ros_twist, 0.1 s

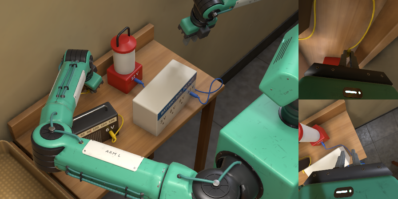R 552 -209 202, 31 -7 -95, -23 -97 -1, 22. L 725 87 54, 18 -28 -94, 97 20 13, 11. Base. Camera -211 737 1311, 46 -46 -76, -70 -71 1

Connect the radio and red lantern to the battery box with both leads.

right_twist: {linear: {x: 0.000, y: 0.000, z: 0.000}, angular: {x: 0.00, y: 0.00, z: 0.00}}
right_gripper: {position: 0.022}
left_twist: {linear: {x: -0.143, y: -0.044, z: 0.110}, angular: {x: 0.05, y: 0.03, z: 0.71}}
left_gripper: {position: 0.000}
cmd_vel: {linear: {x: 0.000, y: 0.000}, angular: {z: 0.00}}
